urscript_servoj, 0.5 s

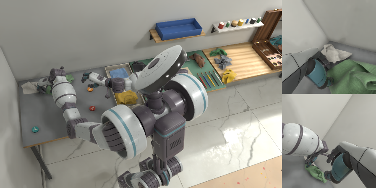R joints 59 38 -72 120 -17 -48 72, 656 66 208, 57 32 -76, 67 37 65, 30, tips 21 33 153, 30 83 154, 6 83 154. L joints 55 10 -17 62 -14 -80 63, 881 290 20, -1 0 -100, -62 -79 0, 31, tips 21 -32 153, 30 -84 154, 6 -83 154. Torso joints 523. Base. Camera -381 511 1531, 45 -42 -78, -58 -81 10
servoj([1.0238, 0.6690, -1.2643, 2.0860, -0.2929, -0.8292, 1.2494]) # right
rq_move(190) # right
set_thumb([0.021, 0.033, 0.153]) # right
set_index([0.030, 0.083, 0.154]) # right
set_middle([0.006, 0.083, 0.154]) # right
servoj([0.9520, 0.1706, -0.3044, 1.0836, -0.2498, -1.3942, 1.1030]) # left
rq_move(189) # left
set_thumb([0.021, -0.032, 0.153]) # left
set_index([0.030, -0.084, 0.154]) # left
set_middle([0.006, -0.083, 0.154]) # left
set_torso([0.523])
set_base([0.000, 0.000, 0.0000])

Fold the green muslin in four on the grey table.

servoj([1.0258, 0.6686, -1.2640, 2.0856, -0.2913, -0.8293, 1.2485]) # right
set_thumb([0.022, 0.033, 0.153]) # right
servoj([0.9449, 0.1683, -0.3059, 1.0933, -0.2516, -1.4011, 1.1037]) # left
rq_move(224) # left
set_thumb([0.021, -0.040, 0.153]) # left
set_index([0.030, -0.075, 0.155]) # left
set_middle([0.006, -0.073, 0.154]) # left
